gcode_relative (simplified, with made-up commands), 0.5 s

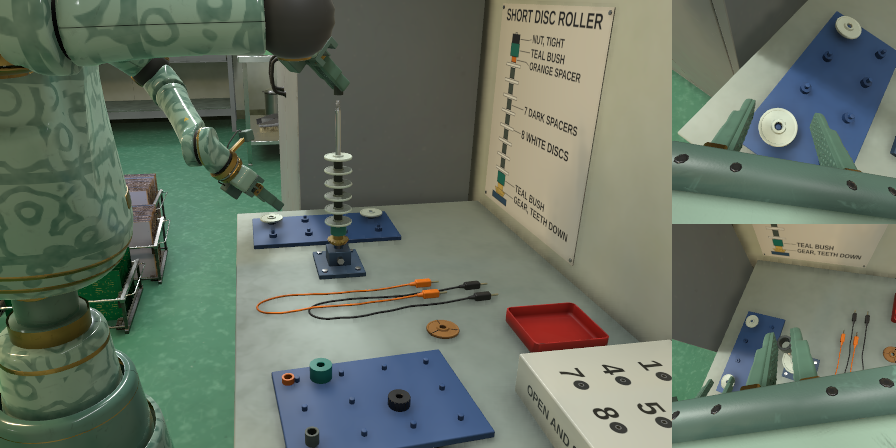R 518 45 358, 68 23 -69, 32 -95 0, 16. L 432 284 67, 69 20 -69, 28 -96 0, 63. Base. Camera 211 -945 501, 27 89 -37, 96 -29 0

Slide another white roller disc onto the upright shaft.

T1 G91 G1 X-0.4 Y-0.5 Z-4.0 A0.0 B0.0 C0.0 S10.9
T2 G91 G1 X0.1 Y-0.1 Z-11.3
